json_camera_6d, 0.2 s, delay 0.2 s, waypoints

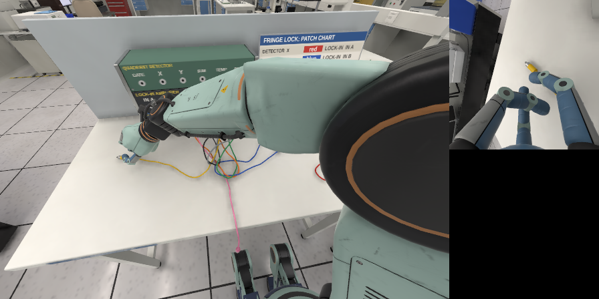R -309 3 470, -78 31 55, 61 57 54, 27, tips 0 29 108, 15 9 147, -15 8 146. Base. Head -9 49. Camera 1276, 0 -66 -75
{"arm": {"position": [-0.309, 0.003, 0.470], "rotation": [0.146, -0.756, 0.638, 0.614, 0.575, 0.542], "gripper": 0.027, "thumb": [0.000, 0.029, 0.108], "index": [0.015, 0.009, 0.147], "middle": [-0.015, 0.008, 0.146]}, "base": [0.000, 0.000, 0.000], "head": [-0.150, 0.851]}

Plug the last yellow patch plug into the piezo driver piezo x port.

{"arm": {"position": [-0.311, 0.007, 0.477], "rotation": [0.117, -0.751, 0.649, 0.641, 0.557, 0.529], "gripper": 0.027, "thumb": [0.000, 0.029, 0.109], "index": [0.015, 0.009, 0.147], "middle": [-0.015, 0.008, 0.147]}, "base": [0.000, 0.000, 0.000], "head": [-0.153, 0.851]}
